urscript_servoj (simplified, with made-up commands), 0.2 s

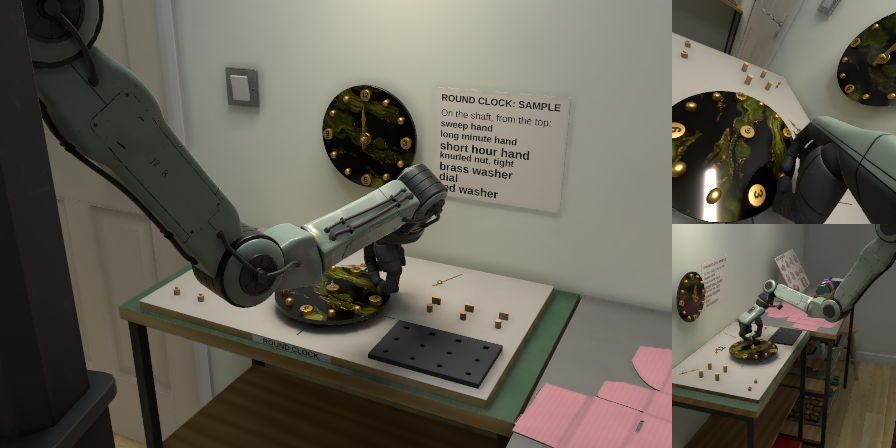R joints 38 26 74 34 -85 -66, 615 -261 897, 0 0 -100, 87 50 0, 1, tips 20 40 129, 25 66 131, 9 54 77, -14 51 68. Torso joints 741. Base. Camera -572 -467 1517, 90 22 -38, 23 -97 -2
servoj([0.6588, 0.4515, 1.2864, 0.5947, -1.4787, -1.1529])
rq_move(252)
set_thumb([0.020, 0.040, 0.129])
set_index([0.025, 0.066, 0.131])
set_middle([0.009, 0.054, 0.077])
set_ring([-0.014, 0.051, 0.068])
set_torso([0.741])
set_base([0.000, 0.000, 0.0000])

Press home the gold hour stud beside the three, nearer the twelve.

servoj([0.6591, 0.4532, 1.3053, 0.5943, -1.4948, -1.1418])
rq_move(244)
set_thumb([0.021, 0.037, 0.129])
set_index([0.025, 0.070, 0.131])
set_middle([0.009, 0.053, 0.079])
set_ring([-0.014, 0.050, 0.070])
set_base([0.000, 0.000, -0.0001])
